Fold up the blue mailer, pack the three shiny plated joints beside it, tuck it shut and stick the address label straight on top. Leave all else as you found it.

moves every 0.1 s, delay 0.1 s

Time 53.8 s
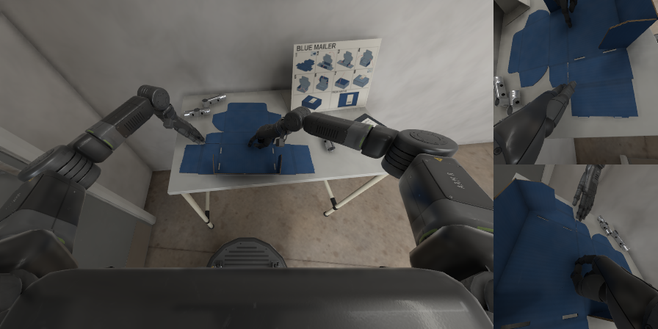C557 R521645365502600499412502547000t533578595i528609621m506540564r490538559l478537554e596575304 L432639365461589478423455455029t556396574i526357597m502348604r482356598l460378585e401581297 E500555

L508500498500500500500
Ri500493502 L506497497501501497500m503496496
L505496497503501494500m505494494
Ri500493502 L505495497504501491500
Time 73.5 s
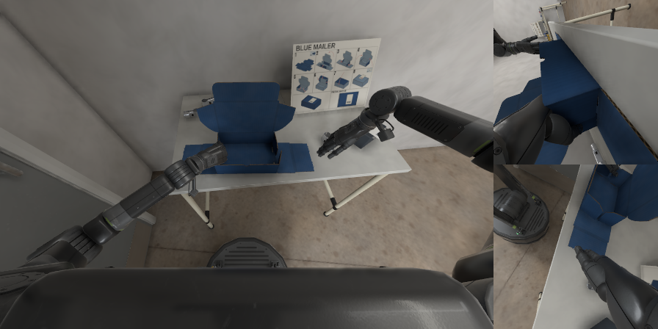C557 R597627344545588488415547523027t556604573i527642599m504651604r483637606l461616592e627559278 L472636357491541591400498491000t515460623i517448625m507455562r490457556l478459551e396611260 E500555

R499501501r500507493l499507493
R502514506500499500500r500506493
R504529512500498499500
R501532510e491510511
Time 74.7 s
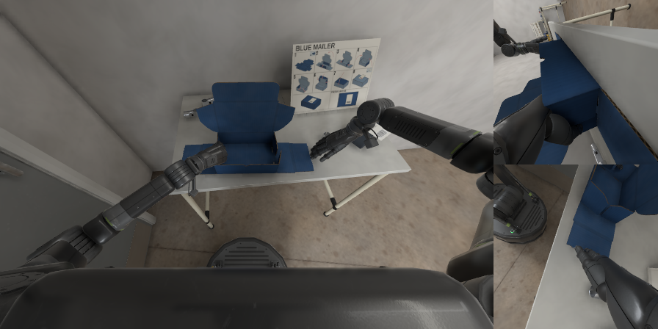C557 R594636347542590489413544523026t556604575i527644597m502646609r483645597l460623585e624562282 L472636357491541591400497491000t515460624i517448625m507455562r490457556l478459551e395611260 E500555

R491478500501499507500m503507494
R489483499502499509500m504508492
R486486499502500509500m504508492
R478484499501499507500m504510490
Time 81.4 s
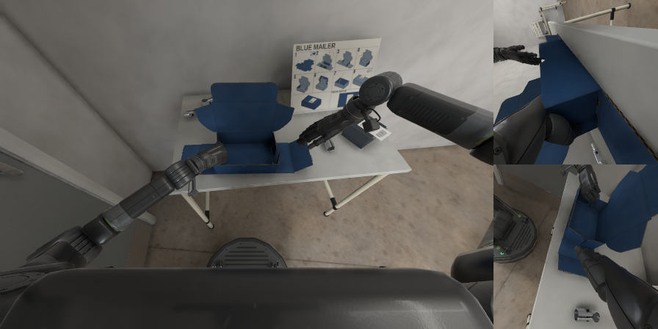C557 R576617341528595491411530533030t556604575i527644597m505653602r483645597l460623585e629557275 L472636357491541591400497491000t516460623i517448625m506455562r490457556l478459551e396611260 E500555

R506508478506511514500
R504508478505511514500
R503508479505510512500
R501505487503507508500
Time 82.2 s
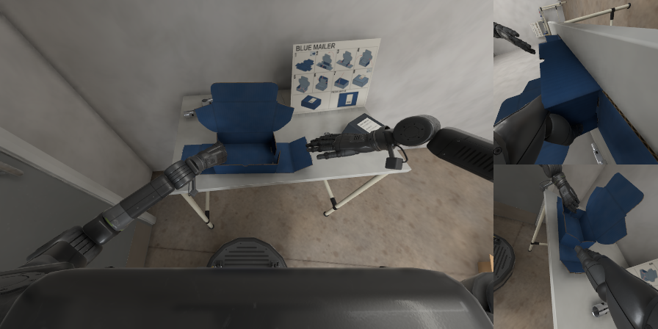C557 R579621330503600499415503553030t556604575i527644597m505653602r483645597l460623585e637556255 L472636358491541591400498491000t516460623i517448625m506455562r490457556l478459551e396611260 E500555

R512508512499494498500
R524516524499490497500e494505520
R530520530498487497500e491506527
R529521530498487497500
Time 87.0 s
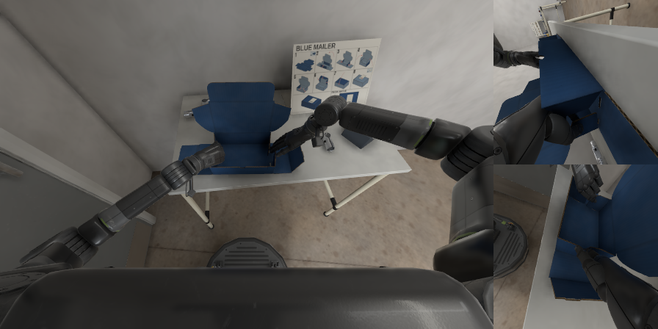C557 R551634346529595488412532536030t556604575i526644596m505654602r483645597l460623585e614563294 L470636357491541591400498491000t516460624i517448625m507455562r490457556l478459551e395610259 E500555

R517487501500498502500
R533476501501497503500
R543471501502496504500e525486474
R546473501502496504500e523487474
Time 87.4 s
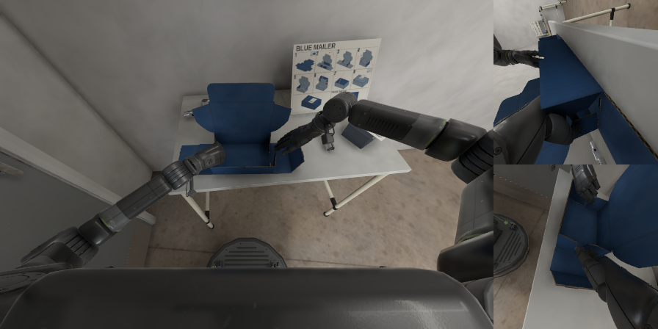C557 R560627346527596490410529534030t556604575i526644596m505654602r483645597l460623585e621560287 L470636357490542590400498491000t516460624i517448625m506455562r490457556l478459551e395610259 E500555

R548481502501496505500e520492474
R549492502501495506500
R547509502502495506500
R540524502502495507500
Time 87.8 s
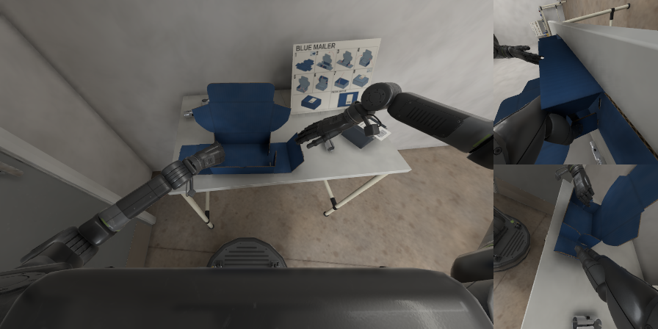C557 R582623347518598495406519527030t556604575i526644596m505654602r483645597l460623585e627559277 L470636357490542590400498491000t516460624i517448625m506455562r490457556l478459551e394610259 E500555

R524538502501496506500
R507546503501497505500
R489549502501498503500
R480543501501498503500e490518510
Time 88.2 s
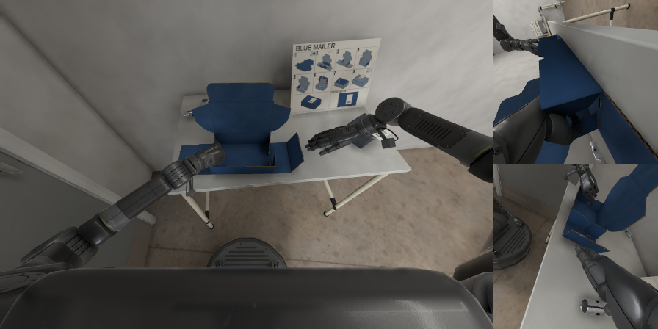C557 R588638348511599496403511524030t556604575i526644596m505654602r483645597l460623585e626567277 L470636357490542590400497491000t516460624i517448625m506455562r490457556l478459551e394610259 E500555

R484527500
hold
R499500501
hold
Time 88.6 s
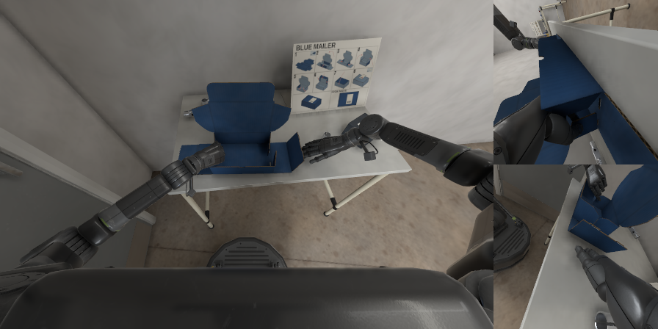C557 R583647348509600497403509522030t556604575i526644596m505654602r483645597l460623585e624569279 L470636357490542590400498491000t516460624i517448625m506455562r490457556l478459551e394610259 E500555

R496500500
R485502497501502502500
R473504494502502504500
R474503495
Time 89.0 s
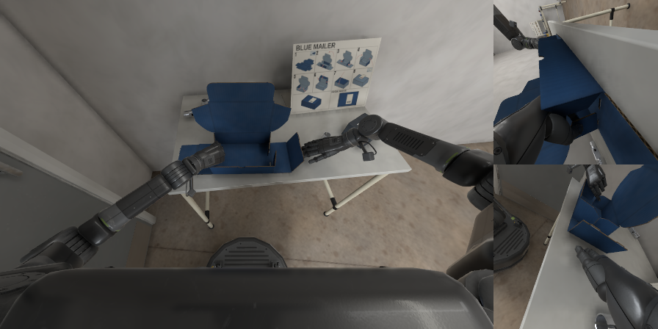C557 R579648347507600498403507524030t556604575i526644596m505654602r483645597l460623585e624570278 L470636357490542590400498491000t516460624i517448625m506455562r490457556l478459551e394610259 E500555

R482501499501501502500
R487500500
R488499500500500502500m500501498
R490496500m500500499
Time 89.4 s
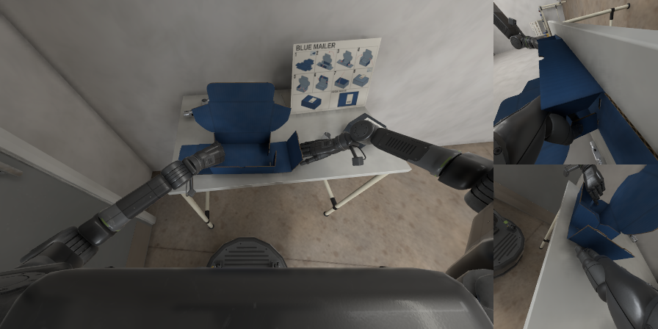C557 R572649346504600499403504525029t556604575i526643598m505653602r483645597l460623585e624571279 L470636357490542590400497491000t516460624i517448625m506455562r490457556l478459551e394610259 E500555

R493491500m500501499
R494485501500500498500m500501499
R493480501499500495500i501501498
R490476501498500493500m500501498e499483508
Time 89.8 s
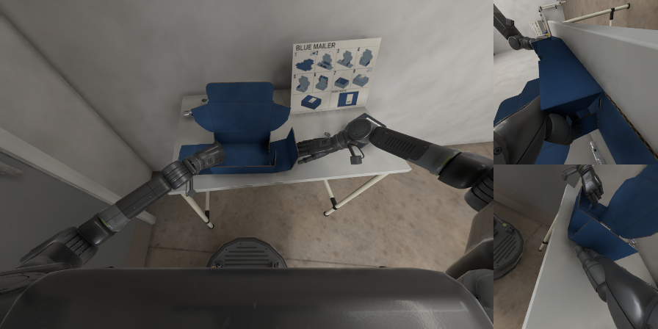C557 R570645346505600499403505525029t556604575i526642598m504653603r483645597l460623585e624569280 L470636357490541591400497491000t516460624i517448625m506455562r490457556l478459551e394610259 E500555

R488475501498500492500
R490482501i501503497
Rm500501499
hold
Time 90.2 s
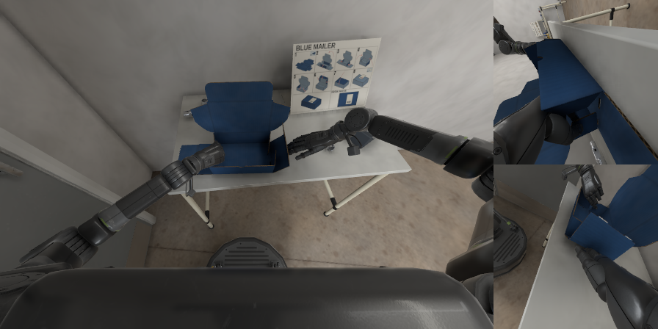C557 R567637346513599497404513525030t556604575i527643597m504653602r483645597l460623585e623565282 L470636357491541591400498491000t516460624i517448625m507455562r490457556l478459551e394610259 E500555

hold
R487486501498499494500
R474474502497499488500
R466471503497499487500i501502497
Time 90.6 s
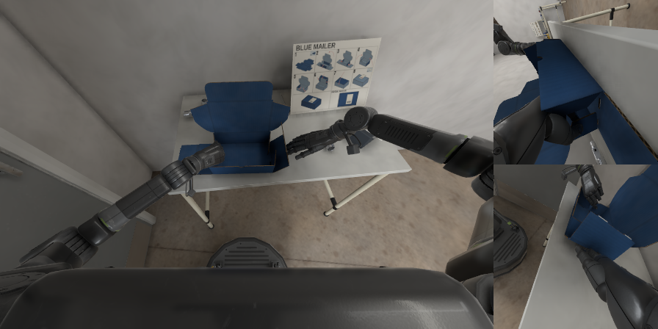C557 R563633347521598495405521524029t556604575i527643598m504653602r483645597l460623585e620562286 L469636357490541591400497491000t516460624i517448625m507455562r490457556l478459551e394610259 E500555

R472480502498500490500
R500492501499500497500
R530502499501501504500i500502498
R545503493502504509500e529500463
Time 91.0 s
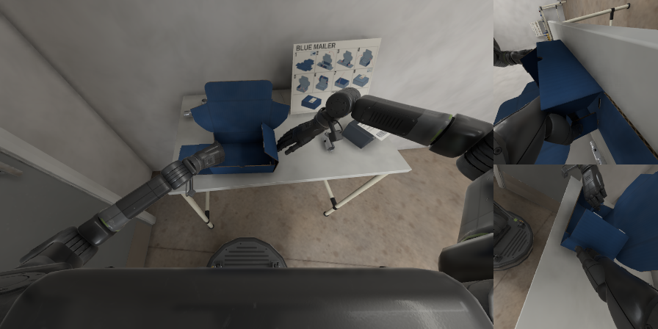C557 R563628347526596494407527524030t556604575i527644596m504653602r483645597l460623585e620560288 L470636357491542590400498491000t515460624i517448625m507455562r490457556l478459551e395610259 E500555

R540497486503507511500
R527490478504511511500i499499501
R515486472504514509500
R508482469503516508500
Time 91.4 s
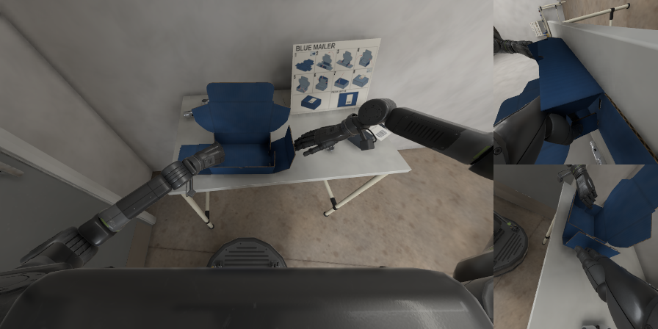C557 R574626339511599497408511538030t556604575i527644596m504653602r483645597l460623585e631559270 L470636357490541591400497491000t515460624i517448625m507455562r490457556l478459551e394610259 E500555

R505483470502516508500
R502489482501510505500
R500495493
R498499500500500500500
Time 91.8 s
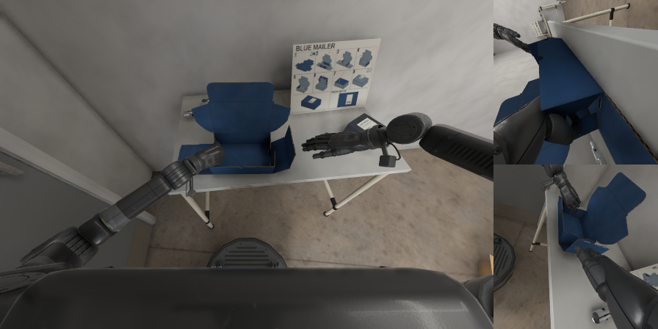C557 R576621330503600498414503552030t556604575i527644596m504653602r483645597l460623585e636556258 L469636358490541591400497491000t515460624i517448625m507455562r490457556l478459551e394610259 E500555

hold
R499500501
Ri500500501
Rt510492504i500495506m500498503r500499502 Lt504480492i504520490
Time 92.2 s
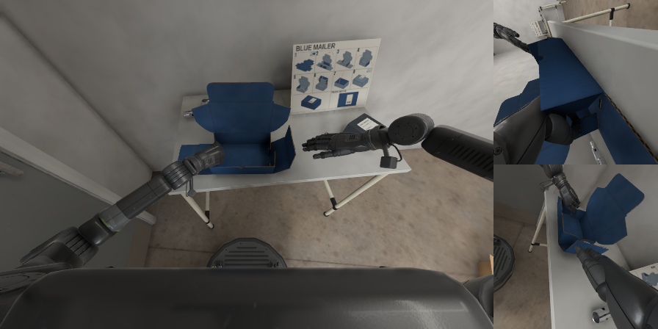C557 R576621330503600499414503551030t556603575i527644597m504653602r483645597l460623585e636556257 L470636357490541591400497491000t515460624i517448625m507455562r490457556l478459551e394610259 E500555

Rt522468520i499487513m501487511r501478517l500493506
Rt513438538i498473522m501473519r504426519l506457519
Rt479416544i498474519m502461518r507403482l516425500
Rt441416528m501471511r506428453l517432470
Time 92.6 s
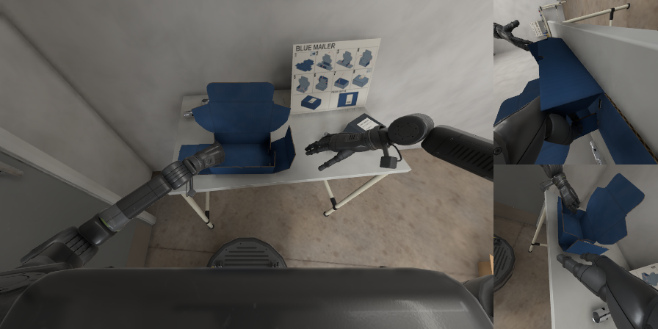C557 R576621330503600499414503551064t570543613i525619618m506625621r486567613l473576603e636556257 L470636357490541591400497491000t515460624i517448625m507455562r490457556l478459551e394610259 E500555

Rt447447510i499487506m501482504r504473454l505462460
Rt469473498m500493501l505491474
Rt490490497i500497501r500500492l504499493
R498499502t496503500i500497501m500496500l502501496
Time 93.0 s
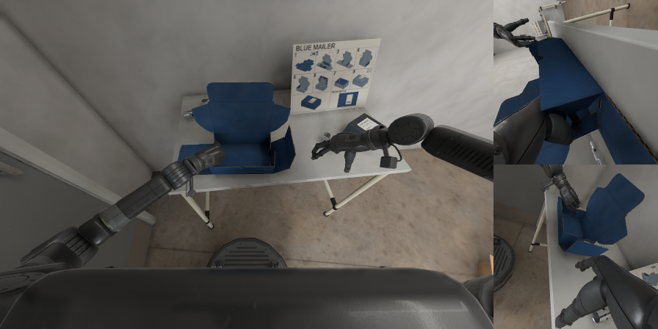C557 R576621330503600499414503551096t517489623i524604625m506607625r490540567l477538562e636556257 L470636357490541591400497491000t515460624i517448625m507455562r490457556l478459551e394610259 E500555

R495501504502500503500t498511501i500493501m500491500r500500499
R492502506504501506500t499516501i500490500m500488500
R491504507505501508500t499513500m500488500
R490503508505501508500t500505500i500496498m500488500
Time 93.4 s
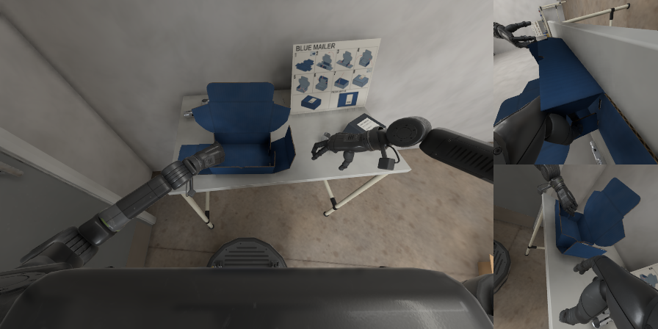C557 R573622332496600503415495552073t515505625i523592626m506594625r490540566l479539560e636557257 L470636357490541591400497491000t515460624i517448625m507455562r490457556l478459551e394610259 E500555

R490504508505501508500t500505500i500494499m500495500
R489503508505501508500t500503500i500496500m500495500
R489504507505501509500i500495500m500496500
R489503507505501509500t500504500i500498500m500497500
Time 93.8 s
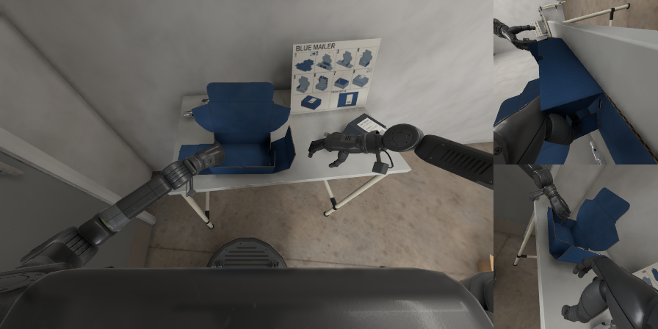C557 R568624336482598511417479552062t515509624i523586625m506585625r490540566l479539560e636559257 L470636357490541591400497491000t515460624i517448625m507455562r490457556l478459551e394610259 E500555

R489504507505501508500t501516499i500492500m500493499r500500498l500500498
R489504508506501508500t500502500i500498500m500498500r499500500l500500499
R489504507505501508500t500495500m500501500r500500501
R490503507505501508500r500500501l500500501
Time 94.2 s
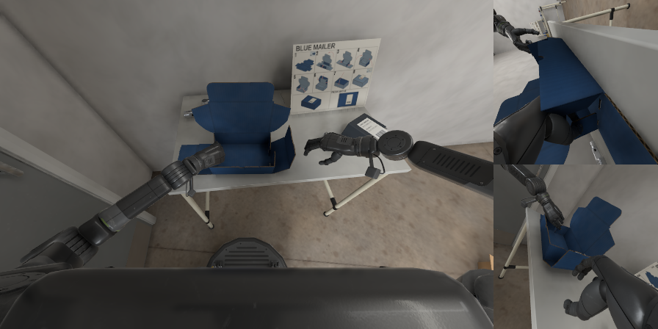C557 R564625339473595518421467552054t515514624i523583625m506583625r490540566l478539559e635562258 L470636357490541591400497491000t515460624i517448625m507455562r490457556l478459551e394610259 E500555

R489503507505501508500
R489504508505501508500
R489504508505501508500
R489504507505501508500t500503500i500498500m500498500
